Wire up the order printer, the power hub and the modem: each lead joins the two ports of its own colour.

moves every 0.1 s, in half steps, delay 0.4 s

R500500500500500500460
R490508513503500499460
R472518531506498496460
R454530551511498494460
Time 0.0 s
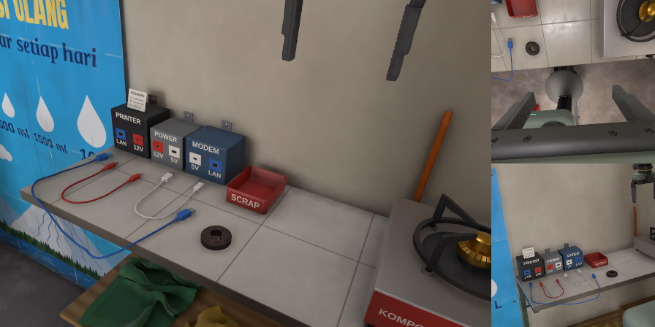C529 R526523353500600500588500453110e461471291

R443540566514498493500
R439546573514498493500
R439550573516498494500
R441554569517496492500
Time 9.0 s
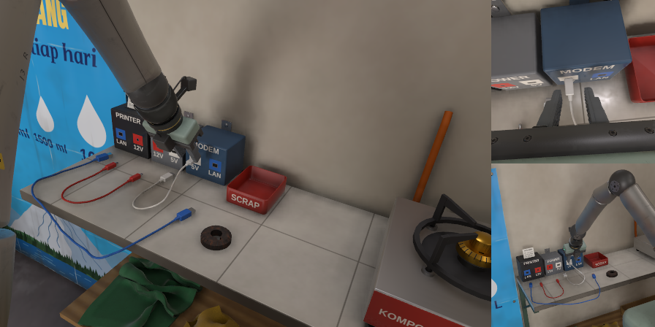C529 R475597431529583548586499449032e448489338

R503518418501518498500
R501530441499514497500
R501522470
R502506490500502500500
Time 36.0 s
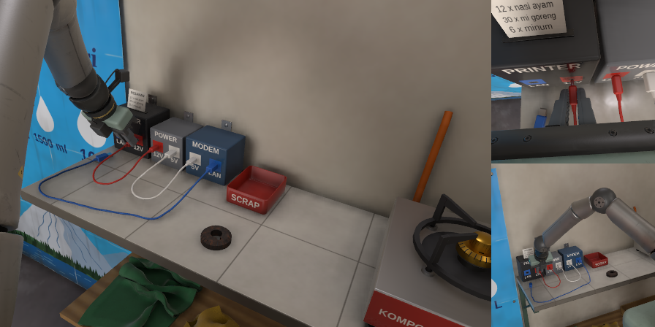C529 R436603456527582550588500453011e439505353

R509500518
R511500519
R511500519
R511500523
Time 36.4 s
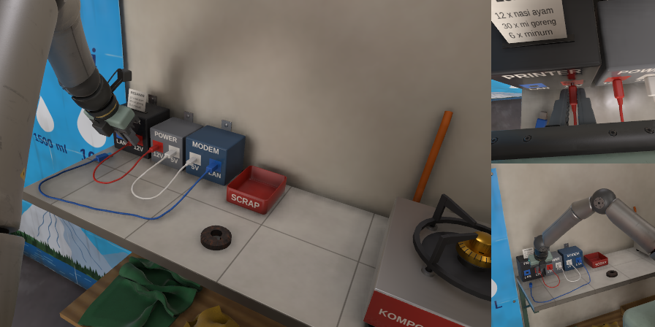C529 R436603457527582550588500453011e440506354

R514500526
R516500532
R501504503500500500500
R501502503503500499500
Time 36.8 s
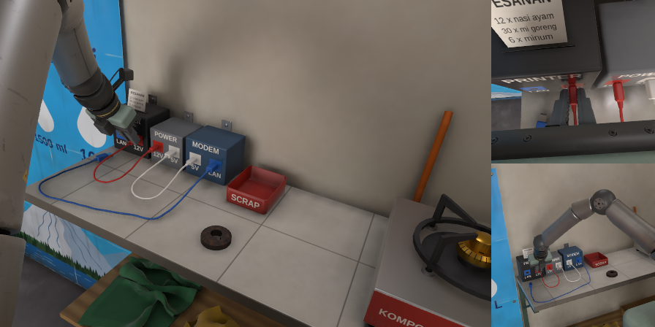C529 R437603458526583549588500453011e440507355

hold
R504502506503500499500
hold
hold
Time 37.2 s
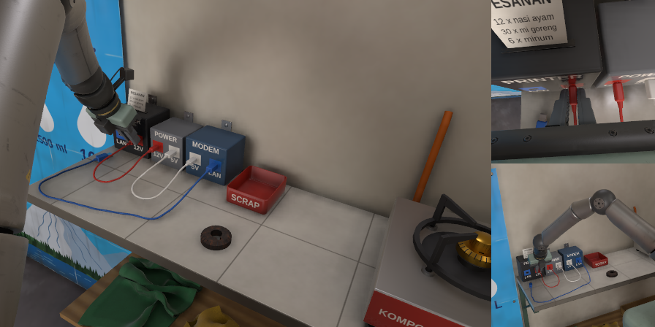C529 R437603458526583548588500453011e441507355

R502500501503500499500
R499500497
hold
hold
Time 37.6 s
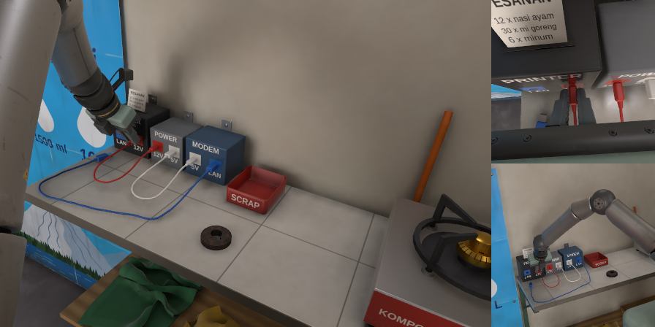C529 R437603458527583549588500453011e440506355

R499500497500500500521
hold
hold
hold
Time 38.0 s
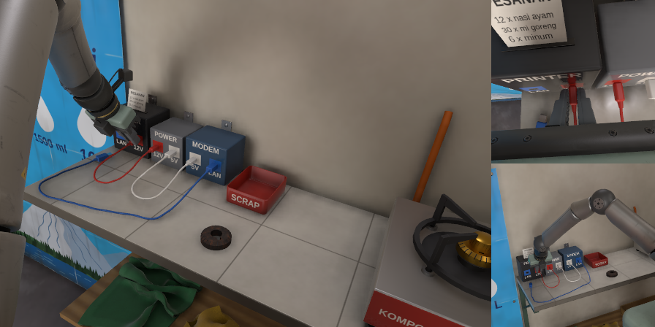C529 R437603458527582551588500453011e439506354

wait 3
R497484492
R491470487500502500500
R471466482500510500500
R449474481500518500500
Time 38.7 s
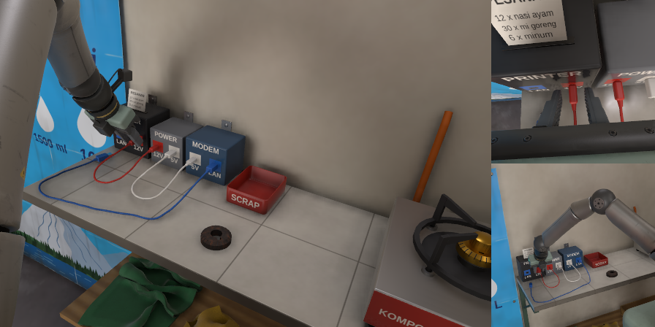C529 R437603458527582551588500453032e439506354

R428486484500524500500
R423498490500526500500
R436518494500524500500
R458528496500518500500
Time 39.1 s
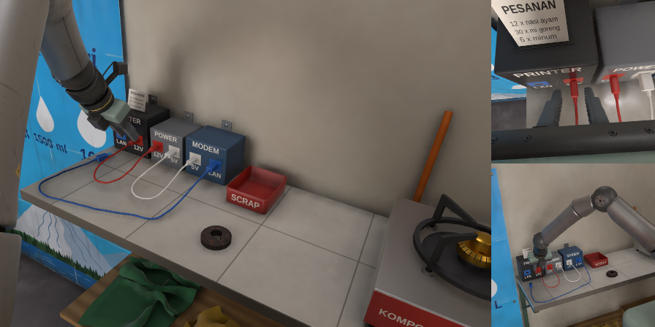C529 R434598455529582550587500450032e437503351

R478520499500510500500
hold
hold
hold
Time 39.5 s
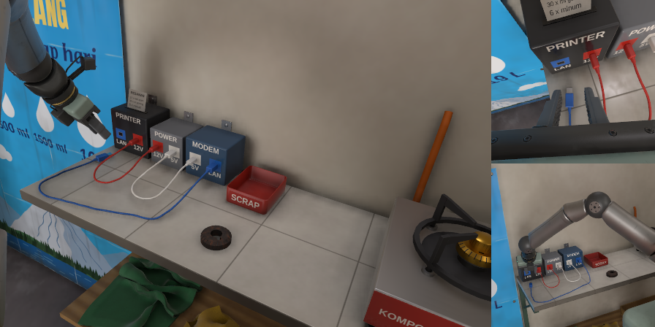C529 R418597453537582544576500435032e426507352

R505520504
R508540511
R507554510499498497500
R505552504
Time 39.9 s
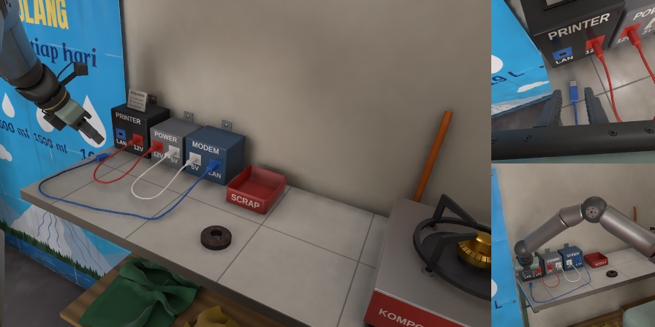C529 R416600452539582542573500432032e423510354

R501540503
R502526501
R500512500
hold
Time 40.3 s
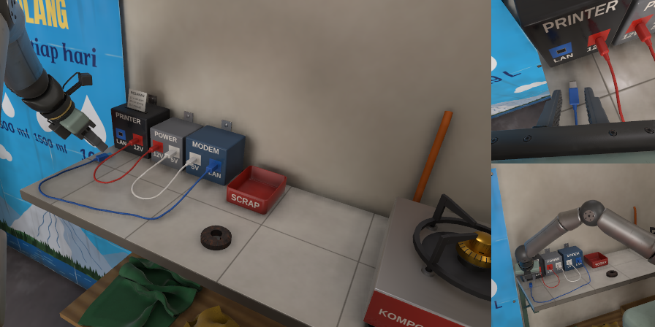C529 R417607454539582542573499432032e422514356

hold
R502500501500500500468
hold
R500500500
